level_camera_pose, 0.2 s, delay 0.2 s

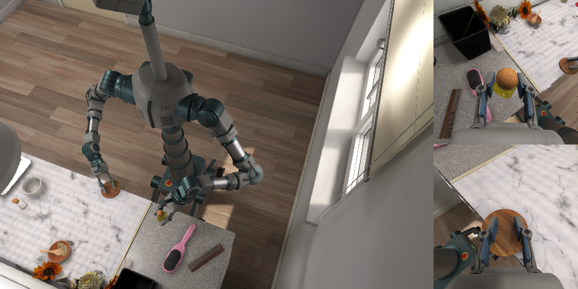R -558 1484 573, 36 59 -72, -89 0 -45, 34. L -245 1296 367, -63 65 -41, -55 -1 83, 42. Base. Camera 1510, 0 87 49, 100 0 0
R361871393536559428411500455034 L439824342437565459445499583042 B500500500

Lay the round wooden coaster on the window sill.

R361868396529558424412485455034 L439824342437565459445499583032
